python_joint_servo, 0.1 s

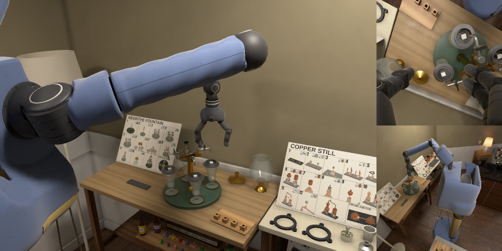R joints 111 54 -122 99 -74 10 33, 764 -448 291, -1 0 -100, -17 98 1, 97, tips 0 -60 177, 15 59 179, -15 59 178. Torso joints 904. Base. Camera -540 -864 891, 87 36 -35, 36 -93 -6
arm.servo_j([1.943, 0.935, -2.124, 1.723, -1.297, 0.181, 0.576])
arm.gripper.move(0.097)
arm.move_thumb(0.000, -0.060, 0.177)
arm.move_index(0.015, 0.059, 0.179)
arm.move_middle(-0.015, 0.059, 0.178)
torso.move(0.904)
base.move(0.000, 0.000, 0.000)

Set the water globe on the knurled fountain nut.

arm.servo_j([1.940, 0.940, -2.137, 1.637, -1.299, 0.192, 0.488])
arm.gripper.move(0.098)
arm.move_thumb(0.000, -0.061, 0.177)
arm.move_index(0.015, 0.059, 0.178)
arm.move_middle(-0.015, 0.060, 0.178)
